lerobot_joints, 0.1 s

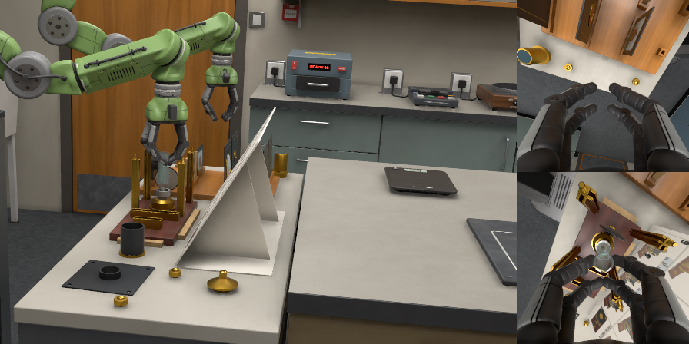R joints -16 -27 69 68 126 140 112, 429 -99 144, 0 0 -100, 87 49 0, 19, tips 19 -16 146, 18 19 146, -18 5 143, -18 -6 143. L joints 23 -6 62 55 56 -143 50, 485 373 171, 0 0 -100, -95 -30 0, 17, tips 18 16 147, 18 -16 147, -18 -16 147, -18 15 146. Torso joints 817. Base. Camera 777 -1696 543, -8 97 -25, 99 10 6
{"right_j1.pos": -15.8, "right_j2.pos": -27.2, "right_j3.pos": 68.5, "right_j4.pos": 67.7, "right_j5.pos": 125.9, "right_j6.pos": 140.2, "right_j7.pos": 112.1, "right_grip.pos": 15, "right_thumb_x.pos": 18.9, "right_thumb_y.pos": -16.2, "right_thumb_z.pos": 146.4, "right_index_x.pos": 18.4, "right_index_y.pos": 18.9, "right_index_z.pos": 145.9, "right_middle_x.pos": -18.4, "right_middle_y.pos": 4.9, "right_middle_z.pos": 143.1, "right_ring_x.pos": -18.4, "right_ring_y.pos": -5.6, "right_ring_z.pos": 142.9, "left_j1.pos": 23.3, "left_j2.pos": -6.4, "left_j3.pos": 62.1, "left_j4.pos": 54.8, "left_j5.pos": 56.0, "left_j6.pos": -143.0, "left_j7.pos": 50.1, "left_grip.pos": 13, "left_thumb_x.pos": 18.4, "left_thumb_y.pos": 16.0, "left_thumb_z.pos": 147.0, "left_index_x.pos": 18.4, "left_index_y.pos": -16.5, "left_index_z.pos": 147.0, "left_middle_x.pos": -18.4, "left_middle_y.pos": -16.0, "left_middle_z.pos": 146.9, "left_ring_x.pos": -18.4, "left_ring_y.pos": 15.4, "left_ring_z.pos": 146.2, "t1.pos": 816.5, "forward.pos": 0.0, "left.pos": 0.0, "turn_left.pos": 0.0}

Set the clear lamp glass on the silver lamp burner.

{"right_j1.pos": -15.5, "right_j2.pos": -26.7, "right_j3.pos": 67.0, "right_j4.pos": 68.1, "right_j5.pos": 126.8, "right_j6.pos": 139.0, "right_j7.pos": 112.7, "right_grip.pos": 3, "right_thumb_x.pos": 18.8, "right_thumb_y.pos": 2.5, "right_thumb_z.pos": 138.4, "right_index_x.pos": 18.4, "right_index_y.pos": -8.0, "right_index_z.pos": 133.9, "right_middle_x.pos": -18.4, "right_middle_y.pos": -12.0, "right_middle_z.pos": 133.8, "right_ring_x.pos": -18.4, "right_ring_y.pos": 11.0, "right_ring_z.pos": 134.1, "left_j1.pos": 23.3, "left_j2.pos": -6.3, "left_j3.pos": 62.0, "left_j4.pos": 54.7, "left_j5.pos": 56.0, "left_j6.pos": -142.9, "left_j7.pos": 50.1, "left_grip.pos": 13, "left_thumb_x.pos": 18.4, "left_thumb_y.pos": 16.7, "left_thumb_z.pos": 146.2, "left_index_x.pos": 18.4, "left_index_y.pos": -17.1, "left_index_z.pos": 147.2, "left_middle_x.pos": -18.4, "left_middle_y.pos": -16.3, "left_middle_z.pos": 147.0, "left_ring_x.pos": -18.4, "left_ring_y.pos": 15.5, "left_ring_z.pos": 146.2, "t1.pos": 816.5, "forward.pos": 0.0, "left.pos": 0.1, "turn_left.pos": 0.0}
